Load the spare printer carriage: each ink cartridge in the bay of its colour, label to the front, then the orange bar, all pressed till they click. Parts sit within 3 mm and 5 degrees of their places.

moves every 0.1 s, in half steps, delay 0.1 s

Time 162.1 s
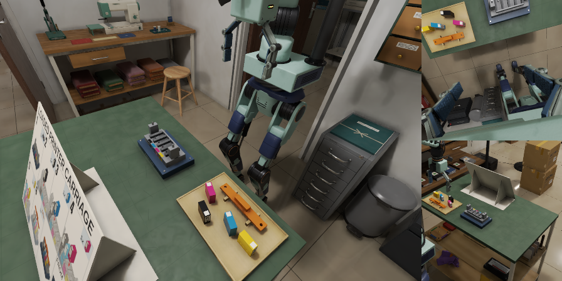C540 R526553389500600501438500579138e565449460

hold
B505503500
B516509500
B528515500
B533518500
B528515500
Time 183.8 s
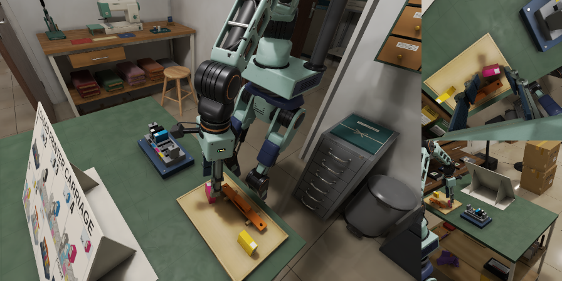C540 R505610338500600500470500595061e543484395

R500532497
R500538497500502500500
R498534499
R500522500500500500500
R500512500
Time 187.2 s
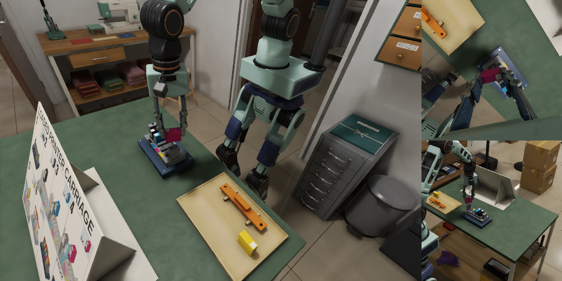C540 R474592371500600500405500468044e522469425

R469500534500460500500
R486500515502480501500
R498500503
hold
hold
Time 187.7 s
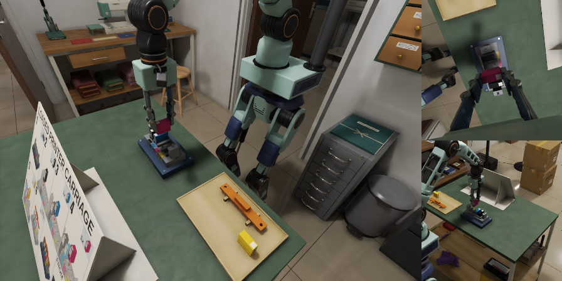C540 R467592379500600500420500439044e517469430

R499524502
R500548500
R500556500
R500548500
R500534500
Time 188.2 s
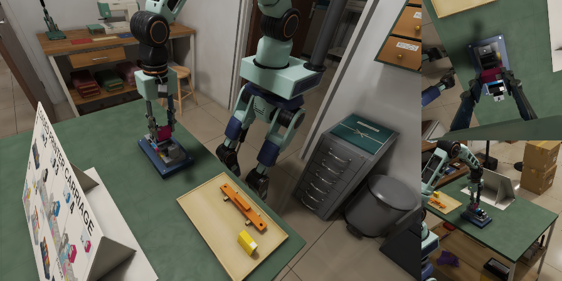C540 R467600379500600500420500440044e514473428

R500524500
R502516501
R502516501
R500526500
R500534500
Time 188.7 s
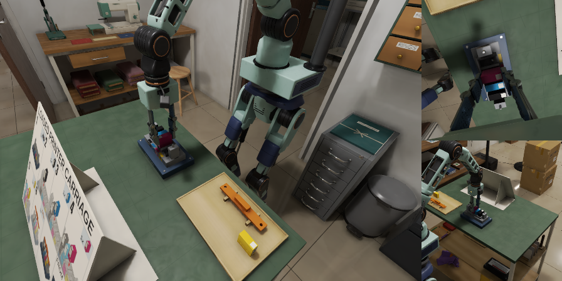C540 R467606379499600500420500440044e512476426

R498532499
hold
hold
R500510500
R500498500
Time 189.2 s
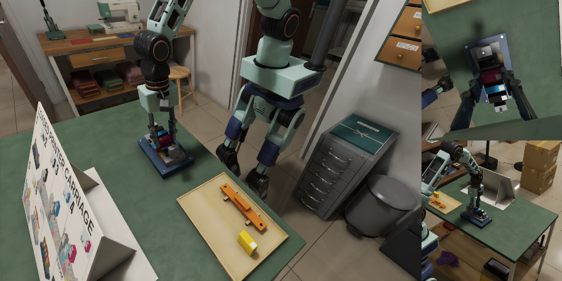C540 R467608379500600500420500440044e511477425

R500496500
hold
hold
R500496500500500500517
hold
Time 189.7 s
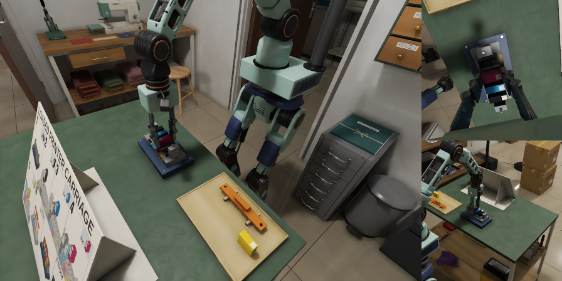C540 R467608379500600500420500440044e511477426

hold
hold
hold
hold
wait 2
R500482500
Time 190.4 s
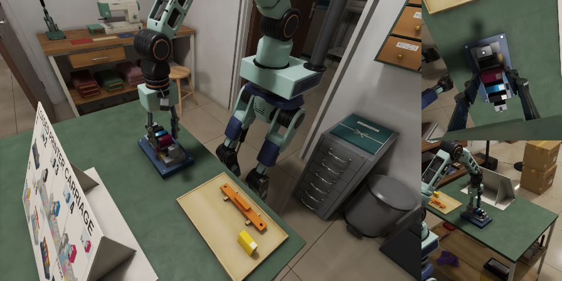C540 R467608379500600500420500440061e511476426

R502462497500498500500
R520444477500484500500
R539442452500468500500
R556460425500456500500
R569486411500452500500e523504462
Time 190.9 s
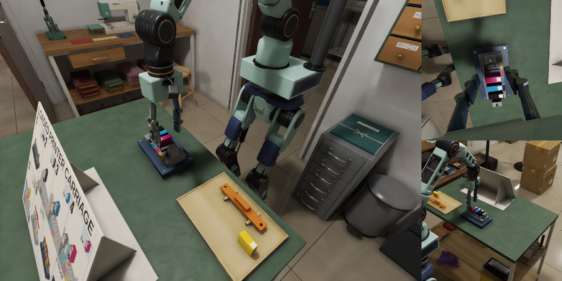C540 R473596372500600500431500427061e516472428

R573500405500450500500
R576502402500448500500
R575500403500448500500
R575500403500448500500
R573500405500450500500
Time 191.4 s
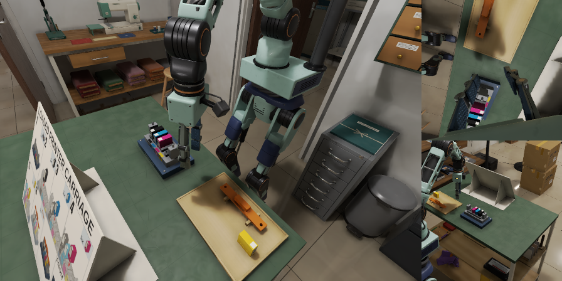C540 R493595346500600500473500404061e521475416

R573500405500450500500
R573500405500450500500
R575502403497450500500
R575510403497450500500
R572520407500450500500
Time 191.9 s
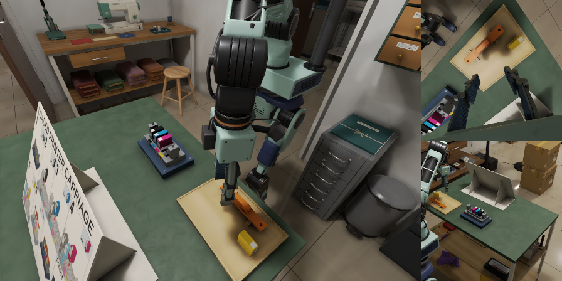C540 R514595320500600500521500402061e526487401

R564544418500450500500
R550562433497454500500
R531560458497464500500
R513544482497478500500
R501522496497490500500
